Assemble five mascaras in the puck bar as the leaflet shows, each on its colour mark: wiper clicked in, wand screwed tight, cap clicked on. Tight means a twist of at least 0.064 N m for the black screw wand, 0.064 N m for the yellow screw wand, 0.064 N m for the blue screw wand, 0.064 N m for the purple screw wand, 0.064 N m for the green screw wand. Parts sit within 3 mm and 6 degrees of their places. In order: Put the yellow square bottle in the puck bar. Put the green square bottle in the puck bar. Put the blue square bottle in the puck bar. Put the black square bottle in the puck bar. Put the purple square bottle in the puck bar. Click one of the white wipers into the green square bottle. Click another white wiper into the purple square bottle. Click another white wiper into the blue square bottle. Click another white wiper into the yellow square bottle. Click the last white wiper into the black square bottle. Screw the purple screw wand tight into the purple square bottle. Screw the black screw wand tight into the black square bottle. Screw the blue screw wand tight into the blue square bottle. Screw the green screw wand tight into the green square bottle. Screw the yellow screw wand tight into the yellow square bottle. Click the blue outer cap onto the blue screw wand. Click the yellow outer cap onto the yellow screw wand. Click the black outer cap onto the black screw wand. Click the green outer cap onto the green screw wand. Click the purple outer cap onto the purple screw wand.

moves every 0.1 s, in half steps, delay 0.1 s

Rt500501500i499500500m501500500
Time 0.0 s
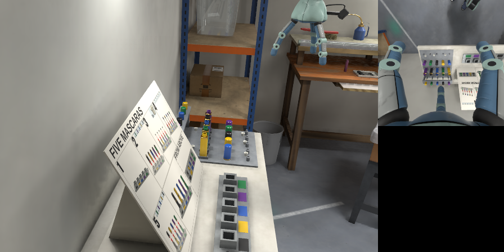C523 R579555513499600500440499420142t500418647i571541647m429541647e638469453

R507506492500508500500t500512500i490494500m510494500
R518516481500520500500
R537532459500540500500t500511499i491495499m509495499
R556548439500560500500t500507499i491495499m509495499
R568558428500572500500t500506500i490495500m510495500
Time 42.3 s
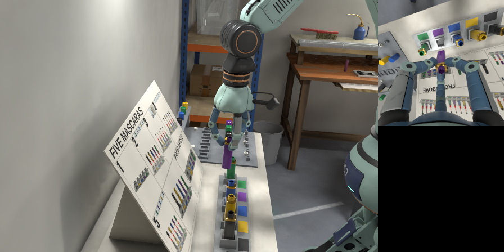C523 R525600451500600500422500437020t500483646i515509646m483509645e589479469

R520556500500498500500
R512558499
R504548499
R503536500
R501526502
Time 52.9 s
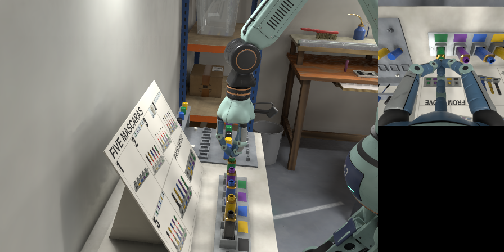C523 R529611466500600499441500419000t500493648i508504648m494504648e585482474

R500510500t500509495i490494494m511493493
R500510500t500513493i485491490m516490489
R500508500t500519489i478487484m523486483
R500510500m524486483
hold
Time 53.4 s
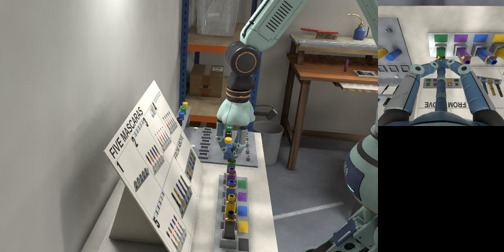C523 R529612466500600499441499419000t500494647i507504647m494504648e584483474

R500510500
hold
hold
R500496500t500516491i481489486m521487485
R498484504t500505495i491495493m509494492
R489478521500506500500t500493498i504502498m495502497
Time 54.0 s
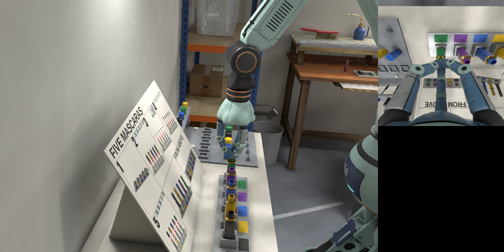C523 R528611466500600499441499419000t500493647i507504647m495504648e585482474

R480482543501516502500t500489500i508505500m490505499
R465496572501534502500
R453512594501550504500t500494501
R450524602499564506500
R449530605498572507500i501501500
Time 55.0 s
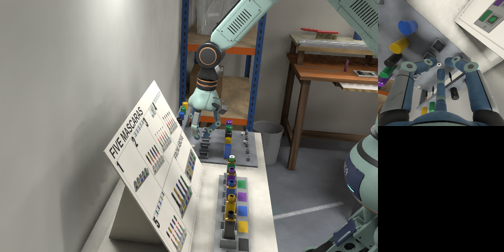C523 R506623514493600500400493507019t500482647i515509647m485509647e570498495

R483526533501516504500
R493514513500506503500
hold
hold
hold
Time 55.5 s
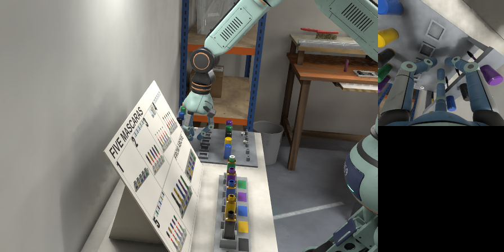C523 R504625517491600501401491511019t500482647i515509647m485509647e568501498

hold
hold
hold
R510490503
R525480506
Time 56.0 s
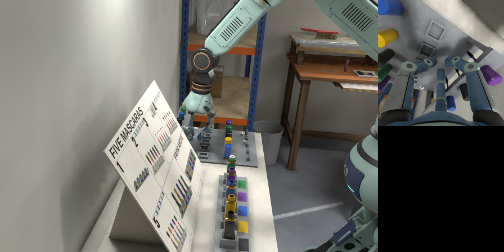C523 R505625517491600501401491511019t500482647i515509647m485509647e569500498

R552472515500502497500
R578470523499504496500
R599472527501506494500
R609482530500506493500
R612498530498506491500
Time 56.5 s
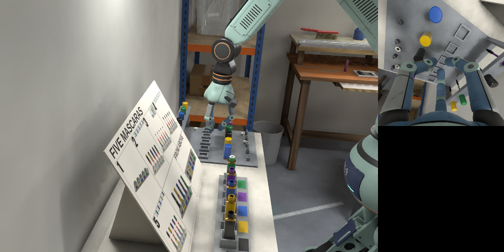C523 R530618524495600501401495515019t500482647i515509647m485509647e581488499

R610516532498506491500
R591538526500506493500
R563554517501506494500
R535552509499504496500
R514540505
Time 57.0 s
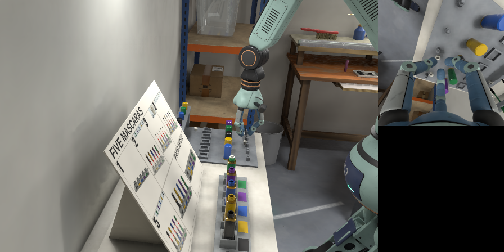C523 R548627529499600500402499520019t500482647i515509647m485509647e583488505

R504522502
R500506500502500499500
hold
hold
R500506503
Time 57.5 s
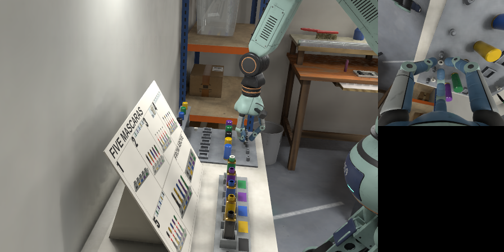C523 R548630529500600500402500520019t500482647i515509647m485509647e582490506

R498512504
R500516503
R500516500t500505500i496498500m504498500
R500512500t500502499i497498498m503498498
R498510501t500504500i497498500m504498500
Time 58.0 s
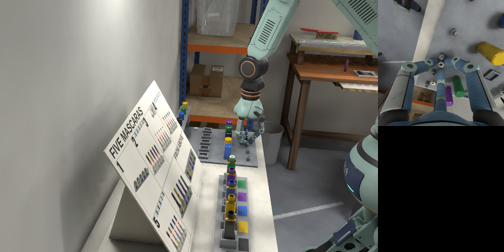C523 R548634530500600500402500520013t500485646i512507646m487507646e580493508

R500506500t500502499i497498499m503498499
hold
Ri497498499m502499499
R500502500m502499499
Rt500502500i498499499
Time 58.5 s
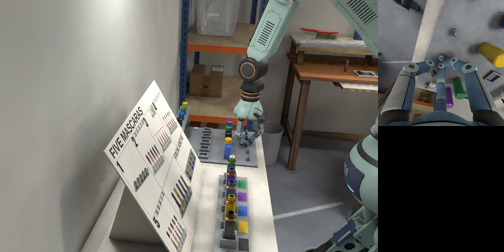C523 R548634530500600500402500520011t500486646i511507646m488506646e579493508

hold
R500500500
R500492500
R499480498
R497464487500496500500i498498499
R491454469500492500500
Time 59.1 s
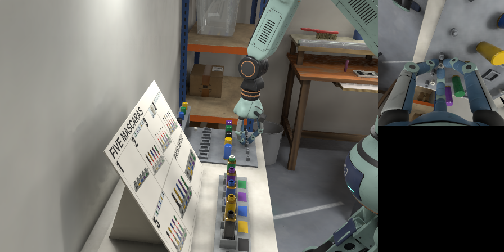C523 R548630528500600500402500519011t500487647i511507646m488506646e582490506

R484450439500480500500
R477450411500468500500
R474454394499456498500
R472462388499450498500
R471466386499446498500
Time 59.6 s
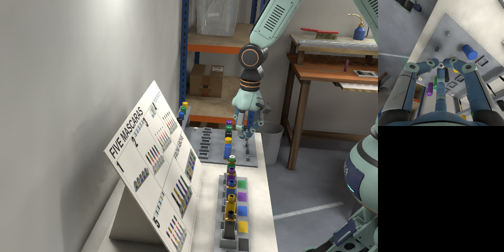C523 R541618505500600501401500487010t500487647i511507646m488506646e587482491

R471470386497444500500
R469474385498442501500
R469476385498442501500
R468478383497444500500
R469482385499448498500
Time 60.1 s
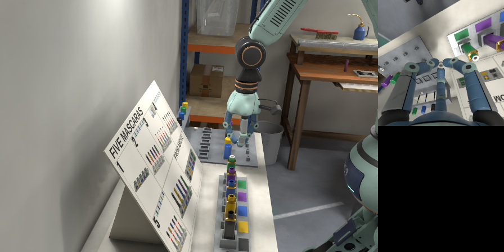C523 R534611477500600501418500443010t500487647i511507646m488506646e588480477

R472488391499456498500
R474492401497466500500
R481498429497478500500
R489506456498490501500
R494506479498496501500
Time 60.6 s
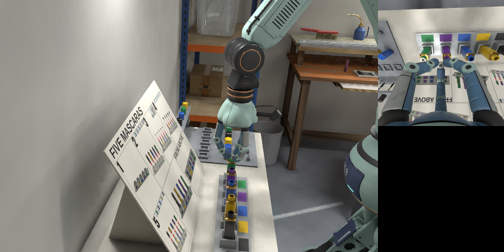C523 R527609452500600501441501419010t500487647i511507646m488506646e585482468

hold
hold
hold
R501508502
R501516502
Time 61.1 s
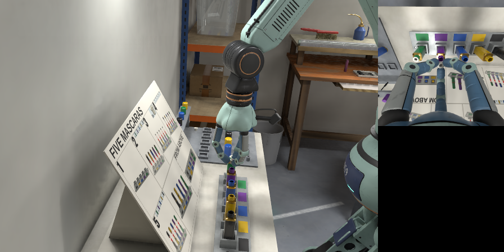C523 R527609451500600500441500419010t500487647i511507646m488506646e584483468

R501516502
R500512500
R500508500
R500508500
R500510500
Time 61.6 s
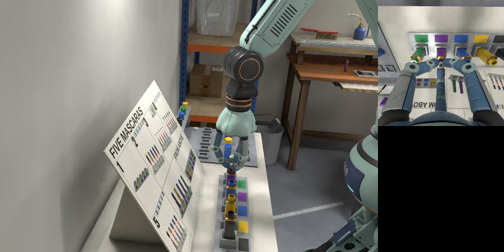C523 R527613451500600500441500419010t500487647i511507646m488506646e582484467

R500510500
hold
hold
hold
Ri499499500m501500500
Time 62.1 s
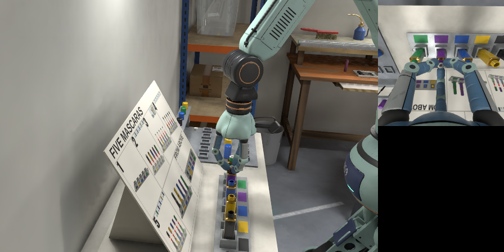C523 R527614451500600500441500419010t500487647i511507646m488506646e582485467

Rt500501500i499500500m501500500
Rt500498500i502501500m498501500
Rt500496500i503502500m497502500
Rt500496500
Rt500497500m498501500
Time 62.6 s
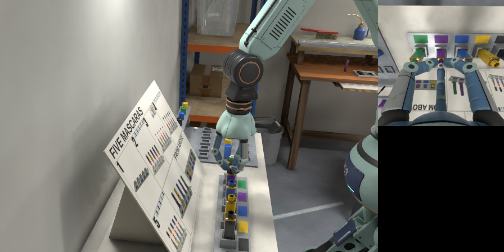C523 R527614451500600500441500419016t500483647i514508646m486508646e582485467

hold
Ri501500500m499500500
R500496500
R500490500
R500486500
R500486500
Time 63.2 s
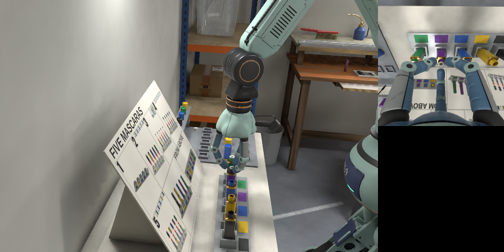C523 R527613451500600500441500419019t500482647i515509647m485508646e583484467

R500488500
hold
hold
Rt500505500i496498500m504498500
hold
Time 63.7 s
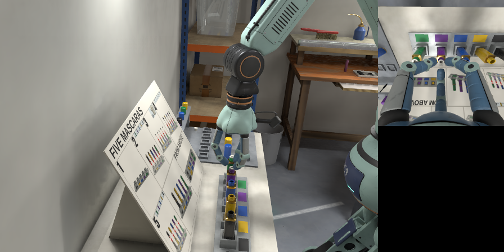C523 R527611451500600500441500419018t500483647i515508647m485508646e584483468

Rt500505500i496498500m504498500
Rt500505500i495497500m504498500
Rt500505500m504498500
Rt500505500i495497500m504498500
Rt500505500i495497500m505497500
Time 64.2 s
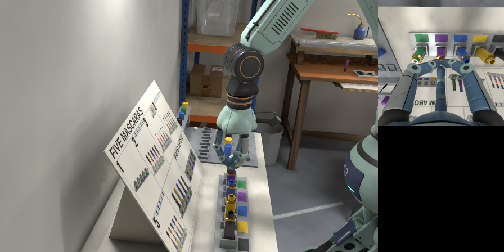C523 R527611451500600500441500419002t500492647i508504647m492505647e584483468

Rt500505500i495497500m505497500
Rt500502499i498499499m501499499
R500504500t500507496i491495495m508495495
R500508500t500513493i484491490m515491490
R500510500t500518490i478487484m521488485
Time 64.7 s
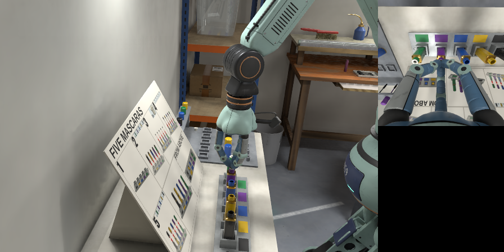C523 R527612451500600500441500419000t500494647i506504647m494504647e583484467

R500510500t500518490i478487484m521488485
R500510500m521488485
R498512501i479487485m520488486
Rt500513493i485490490m515491491
Rt500508496i490494494m510495495
Rt500507497i491495496m508496496
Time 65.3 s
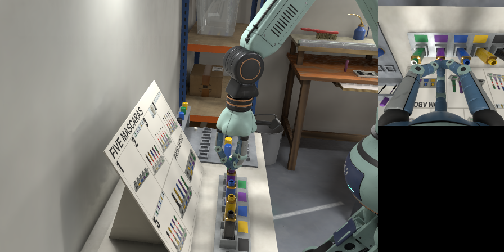C523 R527612451500600500441500419000t500494647i505503647m494503646e583484467

Rt500508496i490494495m509495495
R500508500t500509496
R500496503t500504497i494496496m505497497
R502482509t500496499i503501499m497502499
R507474535500496500500t500490499i509505499m492505500
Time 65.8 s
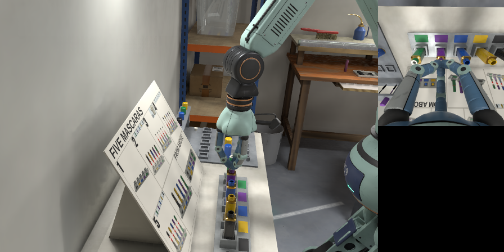C523 R527611451500600500441500419000t500493647i506504647m493504647e584483468

R515478569500490500500t500490500m492505500
R522492601500480500500t500493500
R527508620500472500500
R527518628502466499500
R527522630502462499500
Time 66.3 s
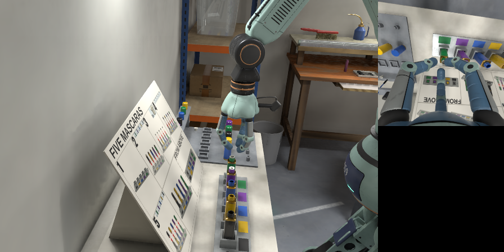C523 R533609475500600499456499410018t500483647i514508646m485509647e589479479

R526526629502460499500
R529530629502460499500
R529534629503458500500
R527536630503458500500
R526536629502460499500
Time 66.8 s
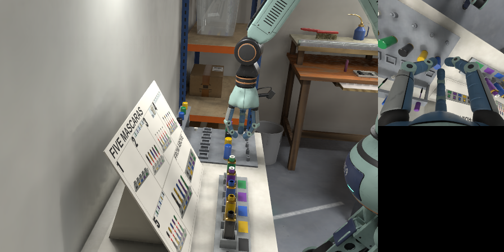C523 R540617510500600499492499400018t500483647i515509647m485509647e586483495

R526538626502464499500
R524540620503468500500
R524542610503472500500
R517536581503482500500
R511528550503492500500
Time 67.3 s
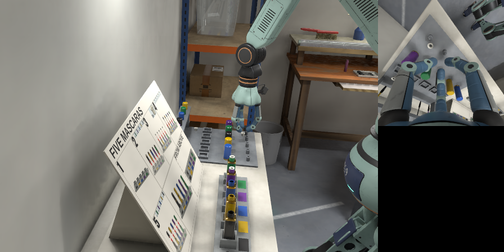C523 R548628543500600499522499403019t500483647i515509647m485509647e584492513

R503516523
hold
R500500500
hold
R500500500
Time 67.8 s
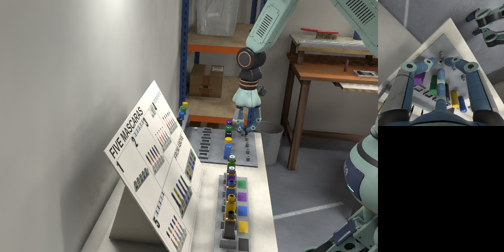C523 R548630546500600500523500403019t500483647i515509647m485509647e583493515

hold
R498504501
R498510501
R498514501
R500516500
R500516500t500502499i498499499m502499499
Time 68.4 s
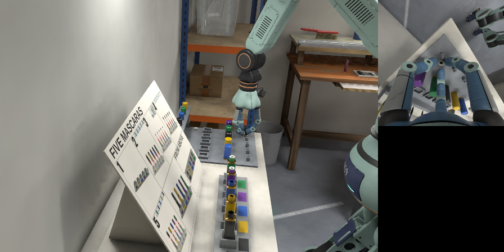C523 R548632546500600500523500403019t500483647i515509647m485509647e582495516

R500512500i497498499m503498499
R500508500t500501500i499499500m502499500
Rt500501500i498499499m502499499
hold
R500502500
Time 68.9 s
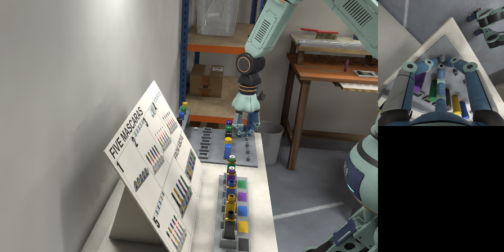C523 R548635546500600500523500403014t500484646i513507646m488507646e581496516

Rt500501500m501499500
hold
hold
R500490500
R500478497
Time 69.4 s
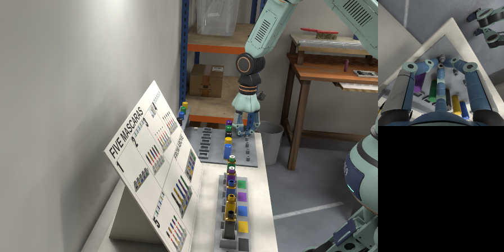C523 R548634546500600500523500403012t500485646i512507645m488507646e581496516

R496460485i499499500
R493448465500504500500
R487446434500510500500t500501500
R483450405499518498500
R479458387499524498500
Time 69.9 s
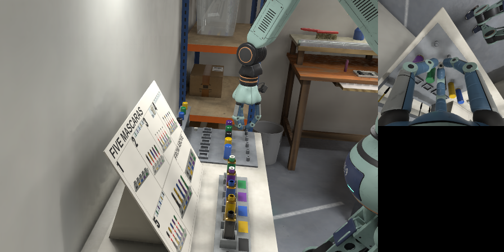C523 R546621533500600501516501401012t500486646i512507646m488507646e586486505

R477466381498528501500m502499500
R477472381498530501500i498499500
R476474380497532500500
R476478377497532500500t500502499
R476480377498534501500
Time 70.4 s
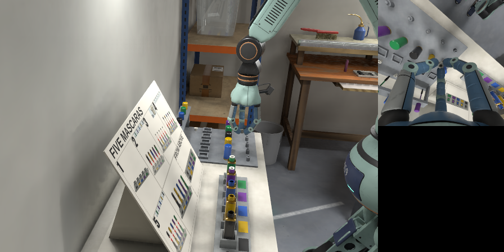C523 R539613500500600500488500401011t500486646i512506646m489506646e589480488

R476482380498534501500
R475484378497534500500t500501500i498499499m502499499
R475488378497532500500
R475490378497532500500
R475490375498530501500
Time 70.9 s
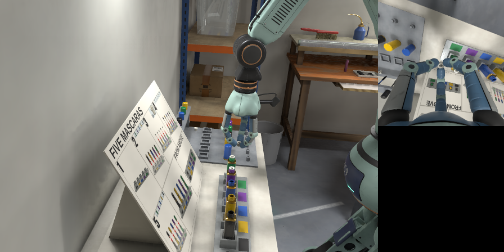C523 R533609471500600501461501408011t500486646i512506646m489506646e588480475

R476492377498528501500
R477498381497524500500
R478502393497518500500
R483506422497512500500
R489508453498506501500
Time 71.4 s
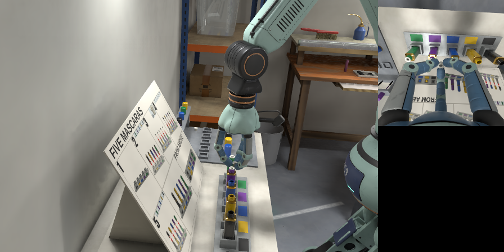C523 R527608440500600501442501418011t500486646i512506646m489506646e584484462

R494506479
hold
hold
R500500500
hold
